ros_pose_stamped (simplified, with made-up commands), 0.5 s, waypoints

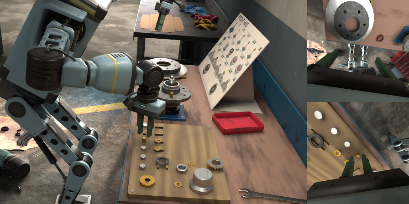R 371 -466 39, -1 -1 -100, -87 49 0, 23. L 420 227 209, -23 -27 -94, 5 -96 27, 110. Base. Camera 346 -1474 654, 4 89 -45, 100 -1 7
right_pose: {position: {x: 0.3714, y: -0.4665, z: 0.0392}, orientation: {x: 0.503, y: -0.864, z: 0.001, w: 0.004}}
right_gripper: {position: 0.0234}
left_pose: {position: {x: 0.4198, y: 0.2272, z: 0.2089}, orientation: {x: 0.984, y: 0.008, z: -0.116, w: 0.136}}
left_gripper: {position: 0.1100}
base: {forward: 0.0000, left: 0.0000, turn_left: 0.000}

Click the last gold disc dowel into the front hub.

right_pose: {position: {x: 0.3721, y: -0.4660, z: 0.0132}, orientation: {x: 0.503, y: -0.864, z: 0.001, w: 0.003}}
left_pose: {position: {x: 0.4199, y: 0.2271, z: 0.2089}, orientation: {x: 0.984, y: 0.008, z: -0.116, w: 0.136}}
base: {forward: -0.0001, left: 0.0004, turn_left: 0.000}
